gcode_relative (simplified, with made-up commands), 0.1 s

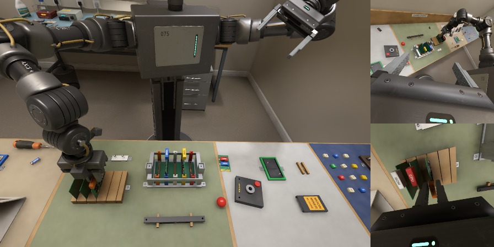R 543 -389 102, 0 0 -100, 25 97 0, 19. L 452 198 471, 26 -77 -58, -79 -51 33, 110. Base. Camera 873 -222 639, -66 26 -71, 29 95 7

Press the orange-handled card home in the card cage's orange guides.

T1 G91 G1 X0.2 Y-0.2 Z-0.3 A0.0 B0.0 C0.0 S0.0
